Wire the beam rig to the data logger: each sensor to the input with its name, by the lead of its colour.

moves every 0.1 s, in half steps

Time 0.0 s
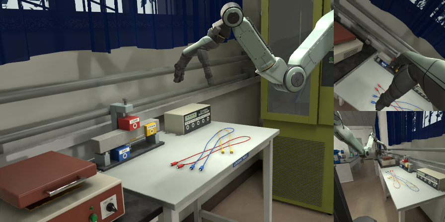C512 R520533542491600498415493553115t519487648i527625649m505626650r484626645e611538554

hold
Rm500498500
Ri497500500m500477498r500488501
Ri495500500m501448482r500451492
Ri493500499m502435455r502429465
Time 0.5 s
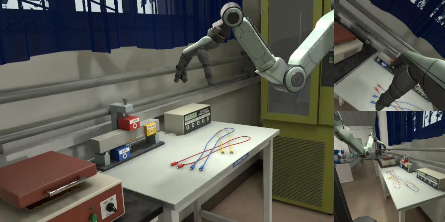C512 R520533542491600498415493553100t519487648i524624649m506587641r483594644e611538554

Rm502452449r503439437
Rm502478463r503470444
Rm501495485r501494468
Rm501498492
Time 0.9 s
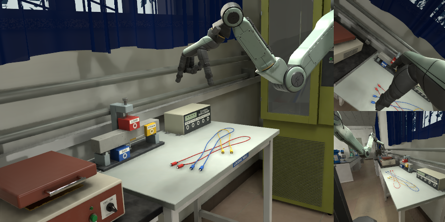C512 R520533542490600498415493553081t520487647i520621650m508553595r486548581e611538554

Ri499500500m500500494
R501502501499502501500t500503501i500497500
R504508504496504502500t500507501i500494500
R509516505492508506500t500510501i500491500
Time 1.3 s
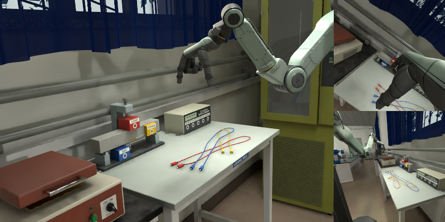C512 R520534542489599496417493555073t520492649i520615650m508553590r486548580e611539554

R515524508486514509500t500511501i500491500
R518532510482518514500t500511500i500490500
R521536513481518518500t500511500i500489498
R522538511480518520500t500510500i500489492
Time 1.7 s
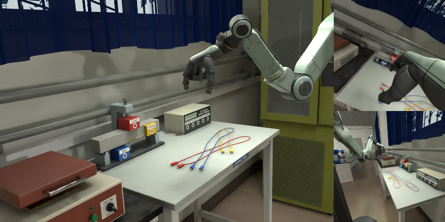C512 R524541544476596485426492566052t520506649i520602649m508553590r486548580e620547558

R522540511480518522500t500508497i501489486
R522540511482520524500t500509491i502491483
R522542511483520522500t501510485i502491488
R525544511483520522500t502510482i502491494
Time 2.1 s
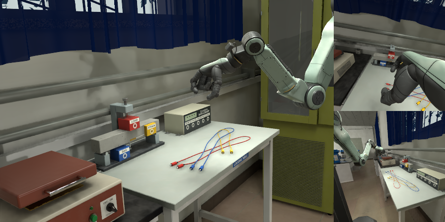C512 R528550546457587476438490578033t521518638i522588631m508553590r486548580e634558563

R525548511484520524500t502509488i502490499
R526552513486522522500t501509494i501495500
R529556512487526518500t500510499i500495500
R530560511490530515500
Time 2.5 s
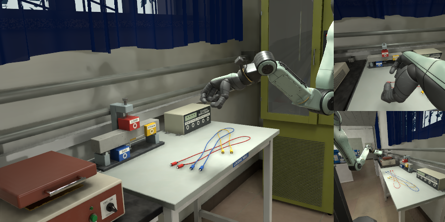C512 R533561549439576478456491589018t522530629i523580631m508553590r486548580e650566568

R531564514491532510500t500505500i500498500
R531568514492532503500t500496499i500497499m500500499r500500499
R531570514491534498500t501499498i501494498m500500497r500500497
R529564512493532496500t500500499i500501500m500500501r501500500
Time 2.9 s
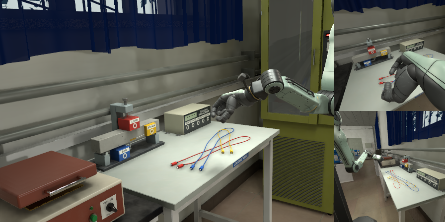C512 R539574552433573487477496597016t522530628i523577630m508553588r486549579e658568569

R528558511494528495500t500501500i500500499m500500501
R520548510496522496500t500505499i500497499m500500499r500500499
R515532508496514499500t500502501i500501501m500500501r499500500
R510518504m500500501
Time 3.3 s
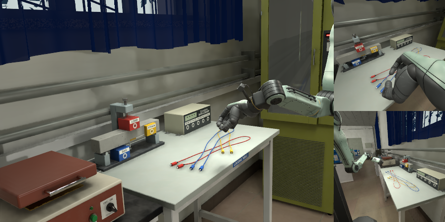C512 R544585555433574496494500600011t522534628i524575629m508552588r487548578e659568569

R504506501500502500500r500500501
hold
hold
hold
hold
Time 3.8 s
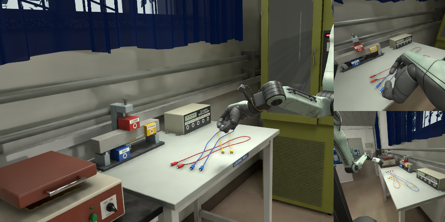C512 R544586555433574496495500600013t522534629i523579631m508553590r487548579e660568569

hold
B501500504
B504500510
B506500518
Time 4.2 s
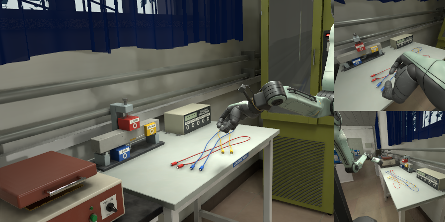C512 R544586553433574495493500600013t522534629i523579631m508553590r487549579e659568569

B508500524
R499500499 B510500530
B512500536
B514501542
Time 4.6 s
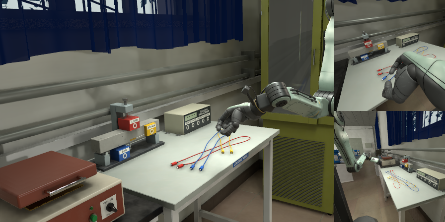C512 R543586543433574489484500599013t522534629i523579631m508553590r487549579e656568569

B516501548
B517501551
B519501554
R501500499 B520501558
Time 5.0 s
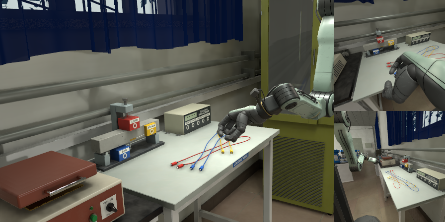C512 R543586522436574478467500594013t522534629i523579631m508553590r487549579e650568568

B521501562
B521501564
B522501566
B523502567
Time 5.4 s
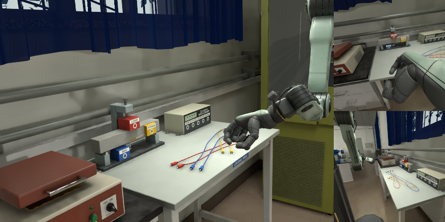C512 R547586502441574467451500587013t522534629i523579631m508553590r487549579e644568566

B523502567
B522502565
B522502563
B521501562
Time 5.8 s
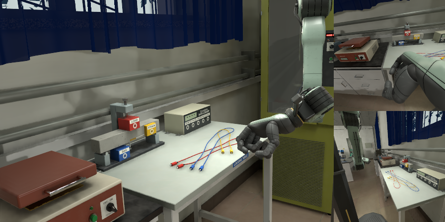C512 R558586477451574454432500573013t522534629i523579631m508553590r487549579e638568562

B520501559
B519501558
R500500500 B519501554
B517501550
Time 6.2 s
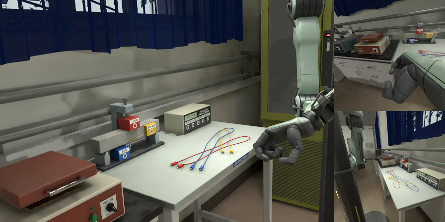C512 R569586461459574446420500560013t522534629i523579631m508553590r487549579e633568558

B515501544
B513501539
B511501533
R499500501 B509501528
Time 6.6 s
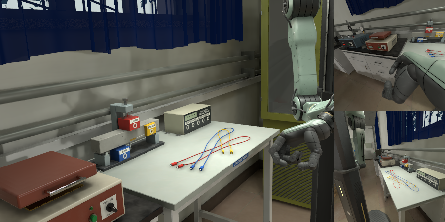C512 R578586451466574442414500550013t522534629i523579631m508553590r487549579e630568555

B507501522
B505501515
B503501508
hold
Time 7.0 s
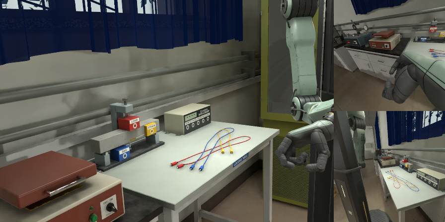C512 R581586448468574441412500547013t522534629i523579631m508553590r487549579e629568554

hold
B500500500
hold
Re500506497
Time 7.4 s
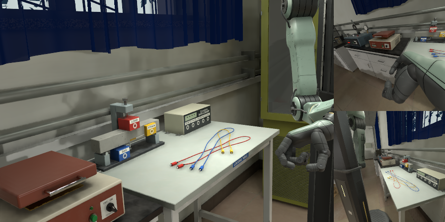C512 R581586448468574441412500547013t522534629i523579631m508553590r487549579e629568554

R500498500e501512496
Re500518494
Re501520493
Re499524492
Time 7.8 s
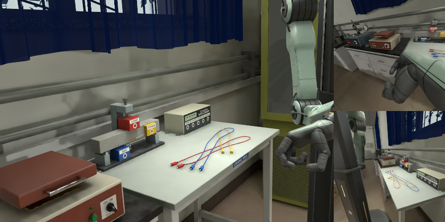C512 R582586448468574441412500547013t522534629i523579631m508553590r487549579e629572553

Re499528489
Re501532487
Re499534486
Re500534484
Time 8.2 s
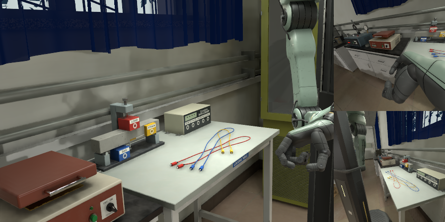C512 R581586448468574440412500547013t522534629i523579631m508553590r487549579e629579550

Re500534484
Re499534483
Re500534482
Re500534482
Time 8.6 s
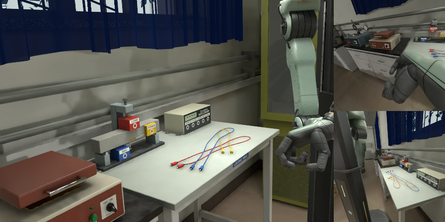C512 R582585448468574441412500547013t522534629i523579631m508553590r487549579e629586547

Re499534480
Re500534479
Re500532479
Re500530479
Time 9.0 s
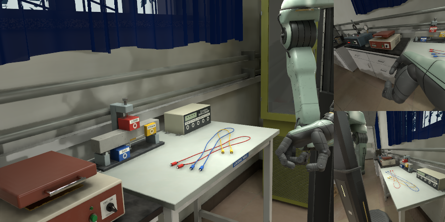C512 R581585448468574441412500547013t522534629i523579631m508553590r487549579e629594542

Re499526480
Re500522484
Re499518486
R500502500e499516489
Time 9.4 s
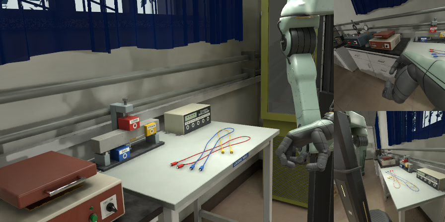C512 R582585448468574441412500547013t522534629i523579631m508553590r487549579e629599538

Re501512493
hold
hold
hold
hold
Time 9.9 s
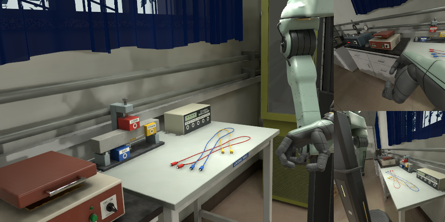C512 R582586448468574441412500547013t522534629i523579631m508553590r487549579e629601537

R494502510500498500500t500498500i499502500
R486504525503494500500
R476508545504490498500
R467514562505486497500
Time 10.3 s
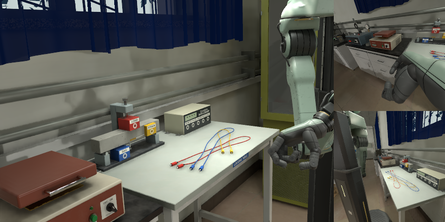C512 R579587453471575441410500543015t522532629i523581631m508553590r487548579e627603542

R459520576508484497500
R453524584508482497500
R453528587507482498500
R454530585507484498500
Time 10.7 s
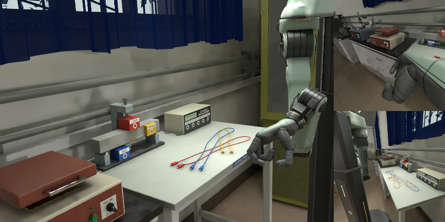C512 R568593474483580442404500528016t522532629i523581631m508553590r487549579e625608561

R454530585507484498500
R454532585507484498500
R457530579507486501500
R461528575507488501500
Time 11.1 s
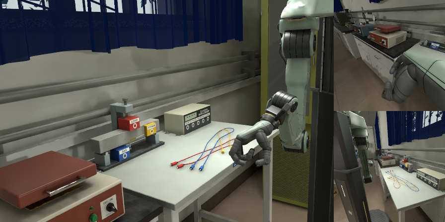C512 R558600492491583445401500516016t522532629i523581631m508553590r487549579e629609578

R462526573506490500500
R462526570506490500500
R463524569506490500500
R465522567506492500500
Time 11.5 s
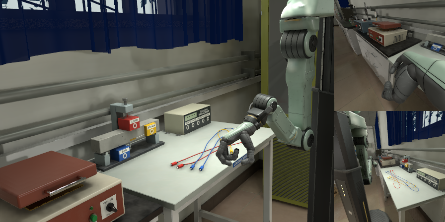C512 R550605508497585447400501507016t522532629i523581631m508553590r487549579e636609585

R464520565504492501500
R464522565504492501500
R465520567504492501500
R465518567504492501500
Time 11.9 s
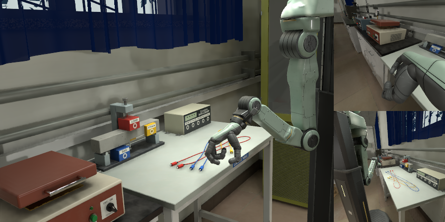C512 R542610523500586449400500500016t522532629i523581631m508553590r487549579e640609583

R463518569506492500500
R462516570507494501500
R459516576507494501500
R458516581504492501500
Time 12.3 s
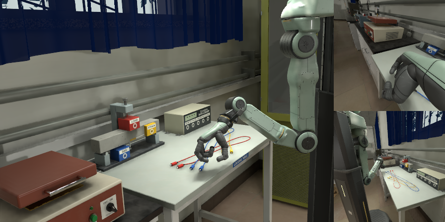C512 R534614540503588453400500494016t522532629i523581631m508553590r487549579e637609580

R456516584504492501500
R453516587506494500500
R452516588506494500500
R454514588503494500500
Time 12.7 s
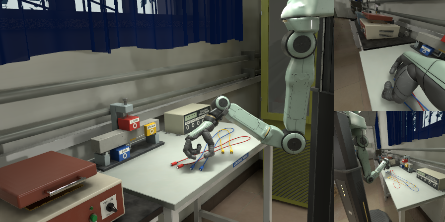C512 R523617560505589455401500488016t522532629i523581631m508553590r487549579e626609579

R457512585503496500500
R461512575
R471510557503498500500
R480506538
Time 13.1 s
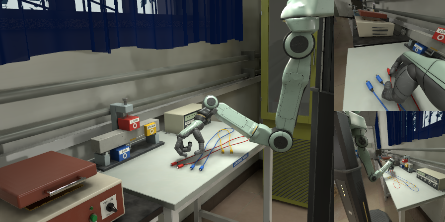C512 R516619574507589456401500486016t522532629i523581631m508553590r487549579e615608584

R488504519
R496502507
hold
hold
hold
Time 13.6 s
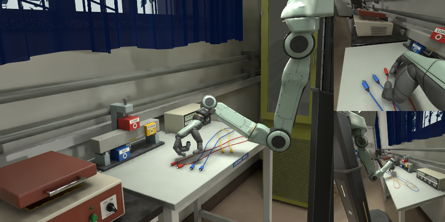C512 R515620577506590457401500486016t522532629i523581631m508553590r487549579e613608584

hold
R503502487500502500500t500501500i500499500
R505504473500506500500
R506516457501508501500
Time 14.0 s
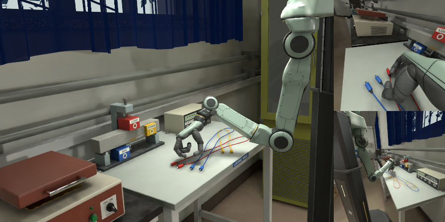C512 R515621573505590457401500489015t522533629i523580631m508553590r487549579e615608583

R508530448501506501500
R507538458500504500500
R503538476499504501500t500501500i500498500
R502530489t500504500i501494500
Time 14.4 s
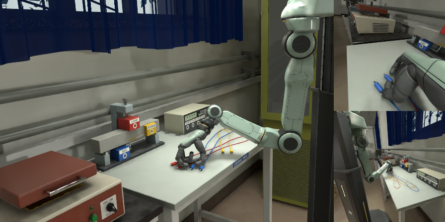C512 R516629565503590457400500492014t522533629i523579631m508553590r487549579e623609580

R501520496
R501512499t500504500i501494500
Ri501494500
Ri501494500
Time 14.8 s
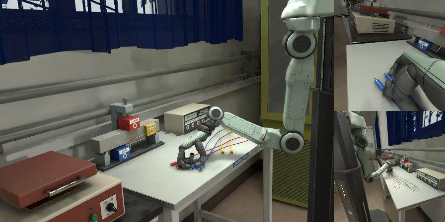C512 R516630565501590457400498492006t522537629i524572631m508552590r487549579e624609580

Rt500502499i501494499
Rt500503499i500494499
Rt500501499i500497499
Rt501506498i501494497m500500497r500500497
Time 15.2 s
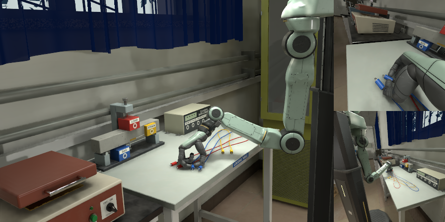C512 R516630565501590457400498492002t522538629i524567631m508552590r487549579e625609580

Rt501511495i502490494m500500496r500500496
R501504499t501512495i502489494
R503496500m501500496r500500497
R501480501498500496500m501500496r500500497
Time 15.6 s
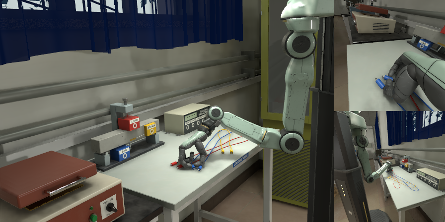C512 R517629564502590457400499492000t522540628i525566631m508553586r487549575e624609580

R499466501t502509496i502490495m500500496r500500497
R500466500t501506498i501493497m500500496r500501497
R500472500t501505498i501494497m500500496r500501497
R500484500m500500496r500501497
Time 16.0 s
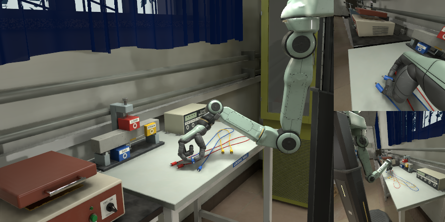C512 R516622565503590457400499492000t522540628i525566631m508553580r487550571e621609580

R500496500t501505498m500500497r500501497
Rm500501497
hold
Rm500501498r500502499
R497498500500504500500
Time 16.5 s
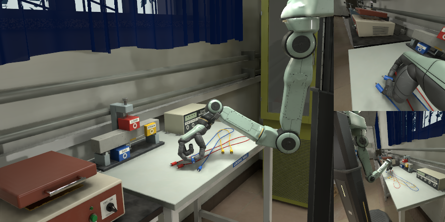C512 R517622565503590456400500492001t522540628i525566631m508554576r487551568e621609581

R493496502500510500500
R488492505499518499500
R481490507497526500500
R476488509497532503500
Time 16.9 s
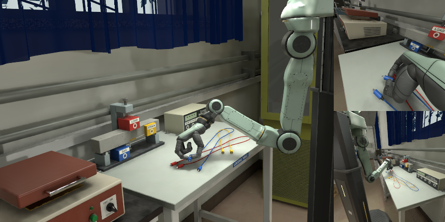C512 R513620566496589455400500509001t522540628i525566631m508554575r487552568e621609580

R476486509498536506500
R474482509496536507500t501506498i501493497
R472484507496536507500t501508497i501492496
R472486507498536509500i502491495
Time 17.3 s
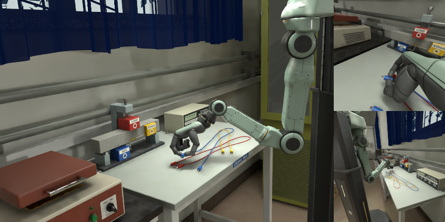C512 R506616568479587456407496536001t522540629i525566631m508554575r487552568e623609579

R472484507498536509500t501510496i502491494
R472484507498536509500t502511495i502490493
R471484506499536510500i502489493
R469486505501536508500
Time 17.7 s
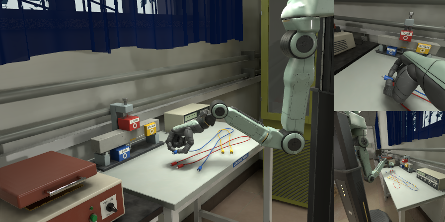C512 R499613570464585462419491558001t522540629i525566631m508554575r487552568e623609579

R469488505501536508500
R468490506499536507500
R468490506500536506500
R466492505500536503500
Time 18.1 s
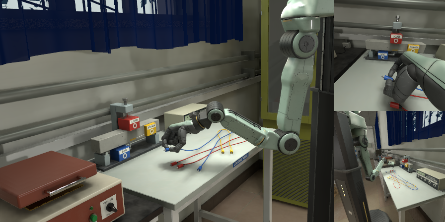C512 R491610572449583476441487580001t522540629i525566631m508554575r487552568e617609577

R465494506499536501500
R465498506500538500500
R465500506499538499500
R463502505496536496500
